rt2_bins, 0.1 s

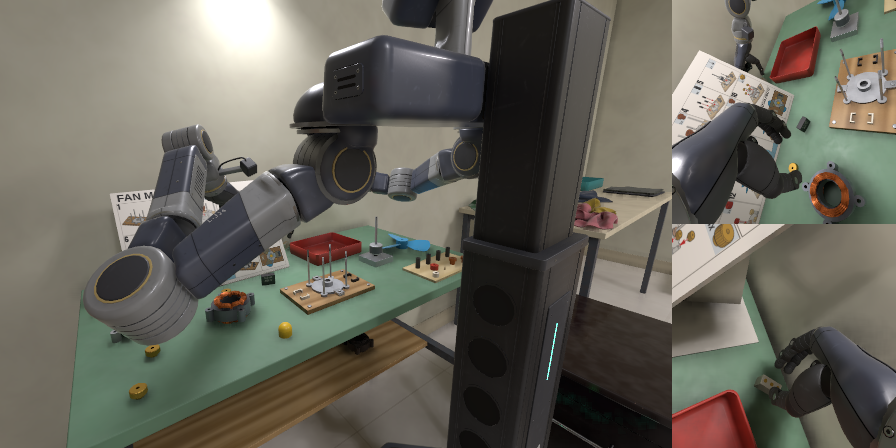R 696 -8 56, 7 0 -100, 74 67 5, 25, tips 15 27 124, 23 67 126, 6 67 125, -10 40 66, -21 39 59. L 379 266 174, 0 0 -100, -64 77 0, 45, tips 15 -17 124, 24 -77 125, 7 -77 125, -10 -40 66, -21 -39 59. Base. Camera -312 503 388, 78 -58 -26, -60 -80 -2

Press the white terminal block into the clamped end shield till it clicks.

0 128 128 122 128 128 128 189 128 128 128 128 128 128 128 128 128 128 128 128 128 128 128 128 127 128 128 128 128 135 128 128 128 128 128 128 128 128 128 128 128 128 128 128 128 128 128 128
